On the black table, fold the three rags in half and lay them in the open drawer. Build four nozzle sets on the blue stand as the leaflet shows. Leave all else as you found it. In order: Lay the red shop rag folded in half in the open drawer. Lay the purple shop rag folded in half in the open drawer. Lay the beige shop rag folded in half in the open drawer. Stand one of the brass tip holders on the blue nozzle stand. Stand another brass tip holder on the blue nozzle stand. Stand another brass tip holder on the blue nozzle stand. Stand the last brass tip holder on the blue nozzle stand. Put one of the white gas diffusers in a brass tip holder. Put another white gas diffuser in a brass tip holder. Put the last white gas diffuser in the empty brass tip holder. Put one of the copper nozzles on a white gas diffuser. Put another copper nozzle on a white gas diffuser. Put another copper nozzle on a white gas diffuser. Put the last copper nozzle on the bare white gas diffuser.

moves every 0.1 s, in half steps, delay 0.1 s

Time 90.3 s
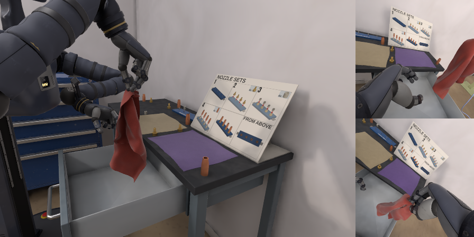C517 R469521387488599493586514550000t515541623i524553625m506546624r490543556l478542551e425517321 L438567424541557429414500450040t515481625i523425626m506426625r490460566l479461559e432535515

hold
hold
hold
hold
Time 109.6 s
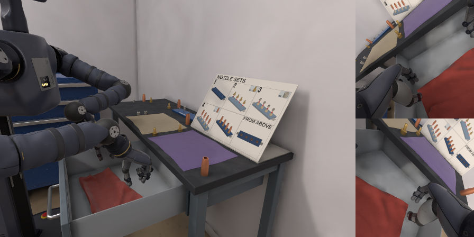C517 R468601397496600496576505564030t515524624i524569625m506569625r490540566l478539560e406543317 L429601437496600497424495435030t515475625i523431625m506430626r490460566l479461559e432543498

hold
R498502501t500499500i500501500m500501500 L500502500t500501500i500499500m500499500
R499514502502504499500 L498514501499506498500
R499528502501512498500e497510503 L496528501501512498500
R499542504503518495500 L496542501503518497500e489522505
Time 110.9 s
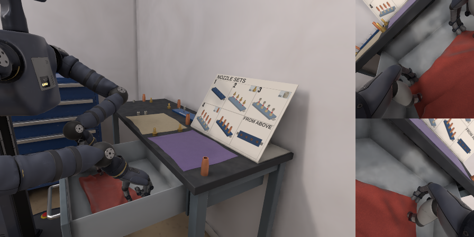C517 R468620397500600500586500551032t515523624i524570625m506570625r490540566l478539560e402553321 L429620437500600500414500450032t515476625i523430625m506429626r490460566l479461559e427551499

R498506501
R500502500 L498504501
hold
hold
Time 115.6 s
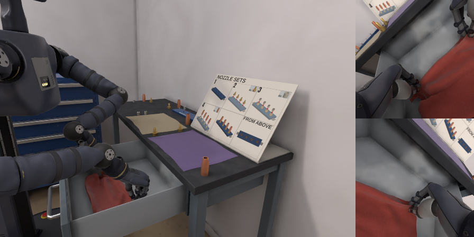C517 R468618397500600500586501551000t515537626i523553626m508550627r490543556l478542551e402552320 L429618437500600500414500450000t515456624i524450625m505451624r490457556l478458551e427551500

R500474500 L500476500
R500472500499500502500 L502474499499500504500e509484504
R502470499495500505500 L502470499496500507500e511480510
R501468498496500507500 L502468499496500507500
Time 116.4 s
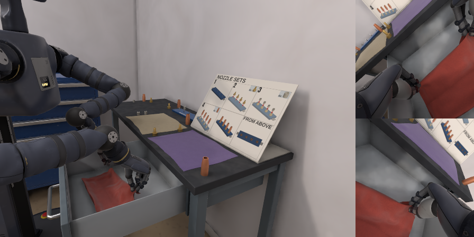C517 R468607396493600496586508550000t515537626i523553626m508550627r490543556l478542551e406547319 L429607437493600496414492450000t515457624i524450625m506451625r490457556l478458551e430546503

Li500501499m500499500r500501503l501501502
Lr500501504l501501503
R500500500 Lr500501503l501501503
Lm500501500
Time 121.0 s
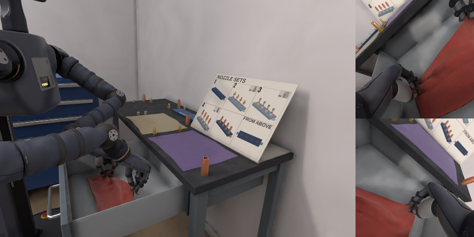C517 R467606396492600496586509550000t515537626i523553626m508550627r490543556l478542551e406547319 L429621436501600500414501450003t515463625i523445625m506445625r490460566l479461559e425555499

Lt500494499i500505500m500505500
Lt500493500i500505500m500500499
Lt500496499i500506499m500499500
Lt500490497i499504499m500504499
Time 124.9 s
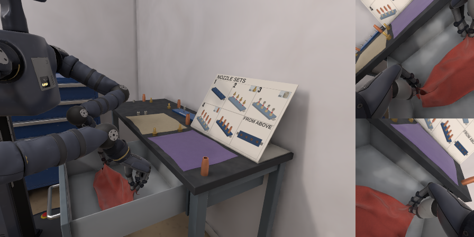C517 R468606396492600496586509550000t516537626i524552626m508550627r490543556l478542551e406547319 L430606436493600496414492450000t514461625i524451625m507449625r490457556l478458551e428549503

hold
R497490497498500501500 L500490500498500501500
R494480493 L500480500499500502500
R491466490499500502500 L502468501499500502500e511480503
R488458487497500505500 L502460499499500504500e519464501
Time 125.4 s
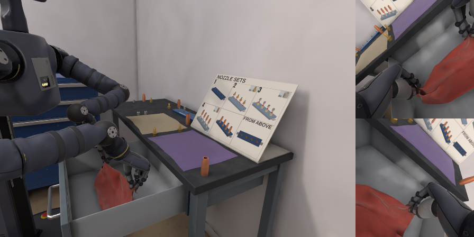C517 R466602395492600495586510550000t516537626i524552626m508550627r490543556l478542551e406544317 L430603436492600495414490450000t514461625i524451625m507449625r490457556l478458551e429547504

R488454487497500505500 L504454499497500505500e523452500
R490454486497500505500 L504454499e523448502
R491456488 L504454499497500503500e523444500
R491454490499500502500 L504452499e520442499
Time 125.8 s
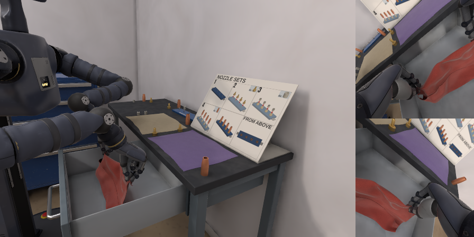C517 R464593392489599493586513550000t516537626i524552626m508550627r490543556l478542551e405539315 L431593436489599493414487450000t514461625i524451625m507449625r490457556l478458551e434537504

R489452488499500502500 L504452499499500504500e518440497
R491452488499500502500 L502452499e516440500
R491454490499500504500 L502452499499500502500e515438500
R494454491499500504500 L504452499499500502500e512434499
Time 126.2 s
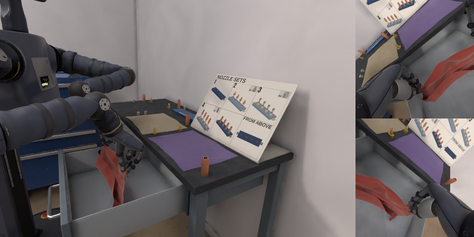C517 R462583389487599492585515550000t516537626i524552626m508550627r490543556l478542551e405533312 L431583435487599492415485450000t514461625i524451625m507449625r490457556l478458551e437524503

R494452491499500502500 L506452498e510430497
R494452491499500502500 L504454499499500502500e506432498
R494460493 L501462498e504446499
R495472497 L502472499e500464500
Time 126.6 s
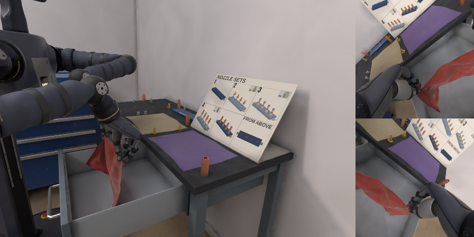C517 R460573388486599492585517550000t516537626i524552626m508550627r490543556l478542551e405529311 L432573435486599491415483450000t514461625i524451625m507449625r490457556l478458551e439510503

R498486499 L502484499501500502500e499482498
R500496500498500501500
hold
hold
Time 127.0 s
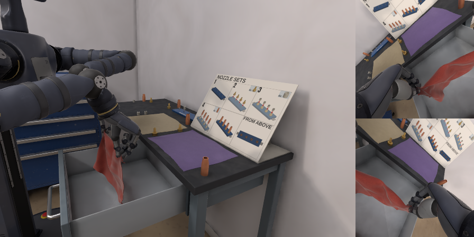C517 R460571387485598491585517550000t516537626i524552626m508550627r490543556l478542551e405529311 L432571435485599492415483450000t514461625i524451625m507449625r490457556l478458551e439508503

hold
R500498500
hold
hold
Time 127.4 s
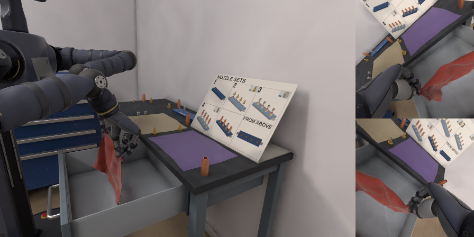C517 R460571387485598491585517550000t516537626i524552626m508550627r490543556l478542551e405529311 L432571435485599492415483450000t514461625i524451625m507449625r490457556l478458551e439508503

hold
hold
hold
hold
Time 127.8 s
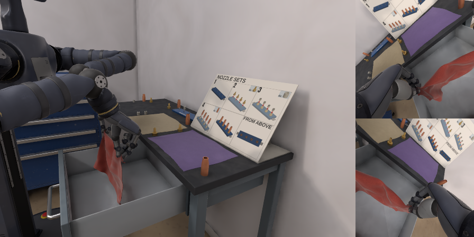C517 R460571387485598491585517550000t516537626i524552626m508550627r490543556l478542551e405529311 L432571435485599492415483450000t514461625i524451625m507449625r490457556l478458551e439508503

hold
hold
R498500499 L498502501
R490500494501500502500 L490504494498500501500
R481500490499500504500 L478510487497500503500
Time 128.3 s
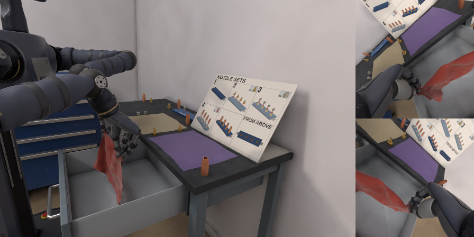C517 R459571387485598491585518550000t516537626i524552626m508550627r490543556l478542551e404528310 L431572435485598491415482450000t514461625i524451625m507449625r490457556l478458551e439508502

R471500485496500507500 L468516479496500507500
R466500482494500508500 L463522477496500509500e501538479
R471500485494500508500 L470526479496500509500e499554488
R479500489496500509500 L478528487494500508500e495552497
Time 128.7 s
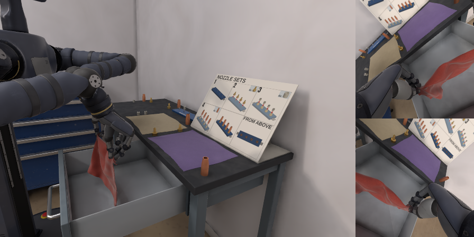C517 R454571384480597488584523549000t516537626i524552626m508550627r490543556l478542551e402525308 L425576431480597489416477451000t514461625i524451625m507449625r490457556l478458551e439516498

R491504496498500507500 L490530494495500505500e493548506
R501512502497500505500 L498532501e494538508
R507524504 L505532505e496524509
R512532507 L510532506e497516511
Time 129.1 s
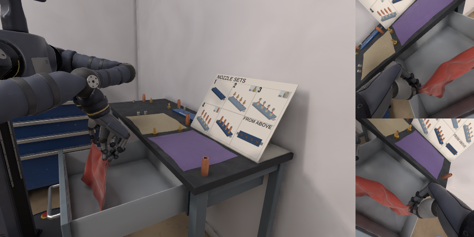C517 R452573383476596486583528548000t516537626i524552626m508550627r490543556l478542551e402526309 L423582429477596486417473451000t514461625i524451625m507449625r490457556l478458551e437524500

R515534509 L512532507e497512511
R518532512501500498500 L515530509
R520532513501500496500 L518530512499500498500
R525532516 L521526515501500498500
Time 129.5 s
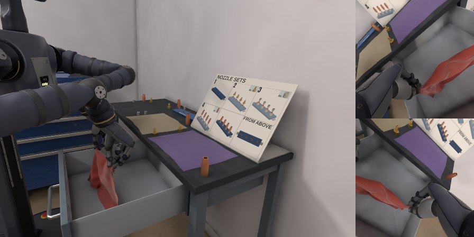C517 R455580385476596487583527548000t516537626i524552626m508550627r490543556l478542551e405531311 L426589431477596487417473451000t514461625i524451625m507449625r490457556l478458551e437526502

R530532519501500498500 L525526516501500498500
R532532521501500498500 L525526516501500496500
R529532517503500495500 L522526515503500495500
R525534516502500493500 L520526513503500495500
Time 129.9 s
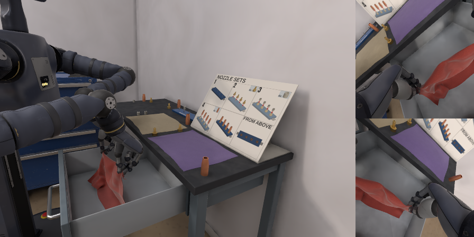C517 R462587389478597487584525549000t516537626i524552626m508550627r490543556l478542551e409538316 L431594434479597488416476451000t514461625i524451625m507449625r490457556l478458551e436528505

R524534514504500493500 L520524511503500495500
R525534516504500493500 L520524511504500493500
R522536515504500493500 L520524511504500493500e496516501
R522536515504500493500 L517526510504500493500
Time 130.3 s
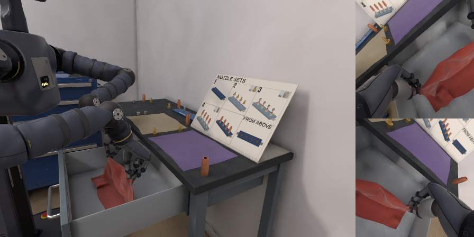C517 R468595392483598490585520549000t516537626i524552626m508550627r490543556l478542551e410543319 L436600437483598490415481451000t514461625i524451625m507449625r490457556l478458551e436530506

R522536515504500493500 L516526512504500493500
R522536515504500493500 L518526512502500493500
R522538515504500493500 L520528511504500493500
R524538514504500493500 L520530511504500493500
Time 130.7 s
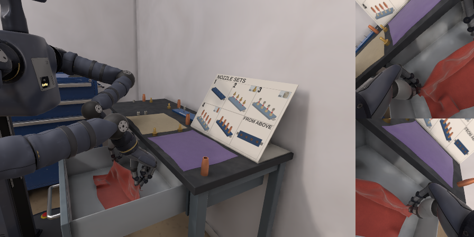C517 R473603395488599493585514550000t516537626i524552626m508550627r490543556l478542551e410548322 L440606439488599493414486450000t514461625i524451625m507449625r490457556l478458551e435532506

R524540514504500491500 L520534513504500493500
R524540514506500490500 L522534513506500490500
R520536511506500490500 L518532512506500490500
R515534509504500491500 L512530507504500491500e499508488
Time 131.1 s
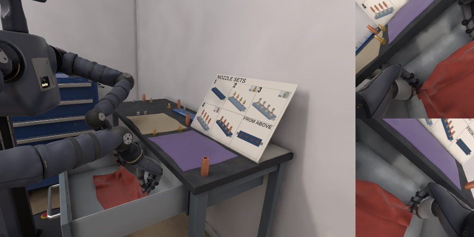C517 R478611398494600496586507550000t516538626i524552626m508550627r490543556l478542551e410553325 L445613442494600497414493450000t514461625i524451625m507449625r490457556l478458551e434535505

R508532506504500493500 L505526505504500493500
R503528503 L504522501
R502524501503500497500 L501520502501500498500
R502520501503500495500 L501518502501500498500e490524501
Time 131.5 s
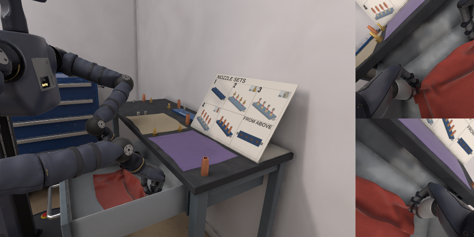C517 R480618399498600499586503551000t515538626i524552626m508550627r490543556l478542551e409556327 L446618443498600499414498450000t514461625i524451625m507449625r490457556l478458551e434537503

R502516499 L501514502501500498500e488528503
R500512500 L500510500501500498500e490524503
hold
L500504500
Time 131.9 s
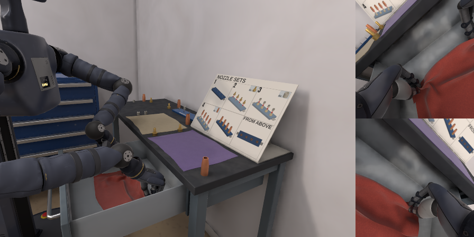C517 R480620400500600500586500551000t516538626i524552626m508550627r490543556l478542551e408557327 L446620443500600500413500450000t514461625i524451625m507449625r490457556l478458551e432542504

hold
hold
Rt501520493 L502504501
Rt500511496i499500499m498499497r500499502l500499501e504496499 L503504503t502487494i498500499m499501498r500501502l500501501
R502504501t500493499i501518502m499515500r500499504l501498505 L505502503t501507499i500485502m500485501r500501503l500501503
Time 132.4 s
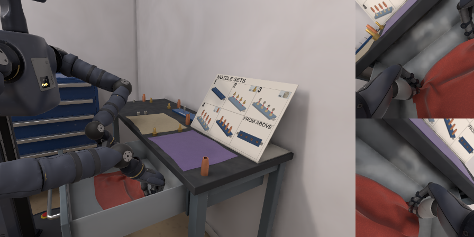C517 R480621400500600500586500551000t515538625i524553626m507552626r490543557l478541551e409557327 L447621443500600500413500450000t514461625i524449625m506448624r490457557l478459552e432542504

Rt500480499i500521500m500525499r500497507l500499506 L505502503t501522499i502474501m500475500r500502508l501503506
R502500501t500476499i500523499m499524499r500498508l501498507 L505502505t501525500i501476500m500475501r500501505l501502507
Rt500483499i499519497m499517498r500499505 Lt500519500i499478498m500480500
R502500501m499507499r500500502 L503502503t500507500i497485498m499487500r500500502
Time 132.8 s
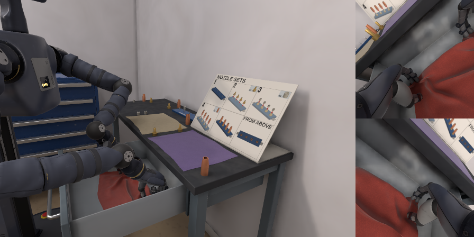C517 R481621400500600500586500551043t515518624i524576625m507576625r490540565l479539559e409556327 L447621444500600500413500450044t515482624i525424625m506423625r490459563l479461558e432542505

Ri500502500m500502500r500500501 L505502503i498490498r500500502l500500501
R502500501i501497501r500500501 L505500503i500501500r500500502
R502500501 L503500503i501506501m500499500
L503500503t500491499i501504501m501501500r500501501
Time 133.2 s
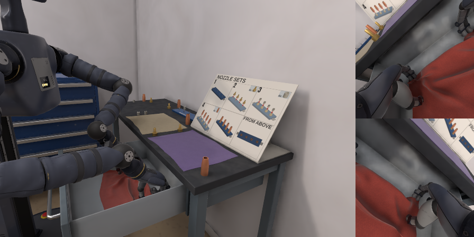C517 R481621400500600500586500551047t515516624i524578625m507578625r490540566l479539559e409557328 L448621444500600500414500450050t515484625i523420625m506416624r490459565l478461559e432541505

R501498502t500504500m500499500 Lt501483498i500505501m501506500r500501498l501499498
R503498503t500509500i499498500m500497500r500500498l500501499 L504500501t501477495i499507500m500510499r500500497
Rt500513499i499496500m500495499r500500497l501500497 L505500503t501483496i499508499m500509499r500500497l501499497
Rt500497500i500500501m500501500r500500501l500500501 Lt499515502i500499500m500502501r500500502l500500502
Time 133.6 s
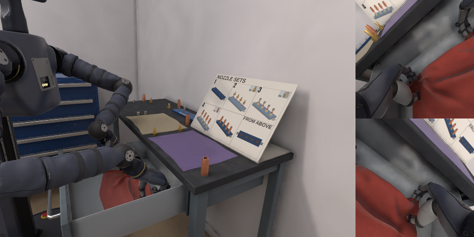C517 R482621401500600500586500551037t515523624i523576625m507575625r490540564l479539558e410557328 L449621445500600500414500450022t516463621i523427625m506425624r490459563l479460557e432541506

R501500502m500502501r500500502 L502500501m500498502r500500502l500500502
Ri500502500m500503501l500500502 L502500501t499519503r500500502
Lm500498500r500500502l500500501
Lm500498500
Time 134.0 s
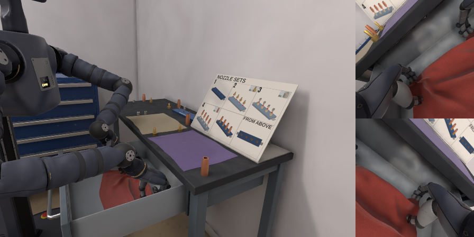C517 R482621401500600500586500551045t515516624i523577625m507577625r490540566l479539560e410557328 L450621445500600500413500450045t515483624i523423625m506423625r490460566l479461560e432541506

hold
Lm500498501
R500498500 L498498501
R500492500 L500494500m500498501
R500484500 L500486500
R498476499 L500476500m501500500
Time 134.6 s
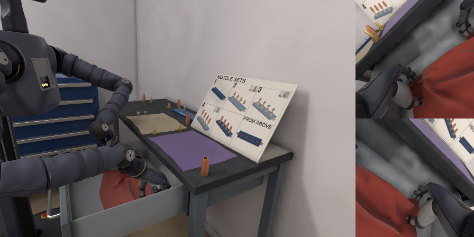C517 R482619401500600500586500551046t515516624i523577625m507577625r490540566l479539560e410556328 L450619445500600500413500450046t515483624i523423625m506421626r490460566l479461560e432540506

R497472497 L500470500m500501499
R495470497 L500468500
R493470496 L498470499e507480502
R487468491499500502500 L493470496499500502500
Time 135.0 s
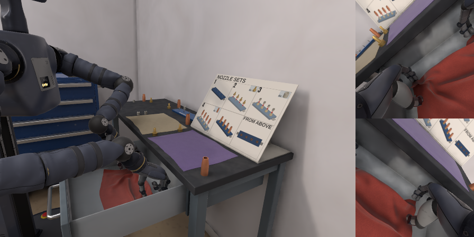C517 R481614400500600500586500551046t515516624i523577625m507577625r490540566l479539560e410554326 L449614445500600500413500450046t515484624i523423625m506423625r490460566l479461560e433537507

R480468487 L485468491499500502500
R472470480499500502500 L479470489499500504500
R465470476497500505500 L472470487497500505500
R459470469 L467470484
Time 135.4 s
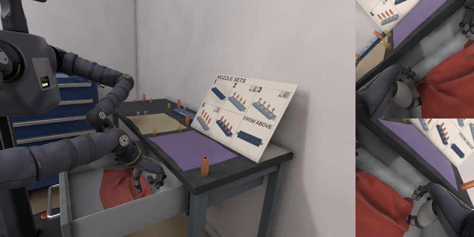C517 R476607397498600499586502551046t515516624i523577625m507577625r490540566l479539560e407548320 L446607443498600499414498450046t515484624i523423625m506423625r490460566l479461560e434535507

R457472470499500502500 L467472484499500502500
R462478475499500502500 L471478483499500502500e504494484
R475486482 L477486490
R487494491 L489494497
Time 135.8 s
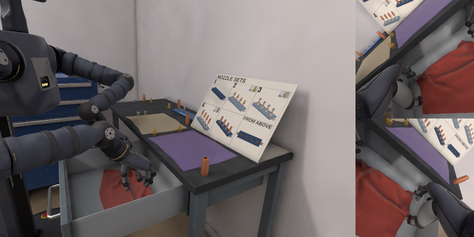C517 R468602391496600497586505550046t515516624i523577625m507577625r490540566l479539560e402541314 L439602440496600498414495450046t515484624i523423625m506423625r490460566l479461560e434534505

R498498499501500502500 L498498499
hold
hold
R486506495t500501500m500499500 L493506498500504500500t500499500
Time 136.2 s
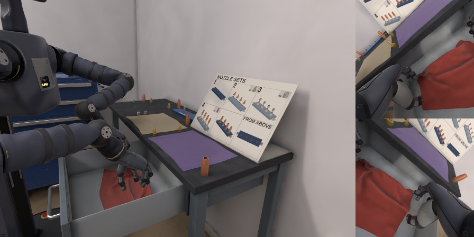C517 R467601390495600498586505550046t515516624i523577625m507577625r490540566l479539560e402541314 L438601440496600498414495450046t515484624i523423625m506423625r490460566l479461560e434534504

R471514491499500498500t500507500i500497500m500497499r500500499l500500499 L486514493500510500500t500494499i500502500m500502500r500500499l500500499
R457522484501500498500t500502501i500498500m500497500r501500500l500501500 L479524491501516498500t500498500m500503500r500501500l500501500
R450528482503500497500t500507499i500496499m500496499r500500499l500500499 L479528489501518496500t500494499i500503500r500500499l500500499
R454532483503500495500t500498500i501500500m500500501r500500501l500500501 L479532491501520496500t500501500i501501500r500500501l500500501
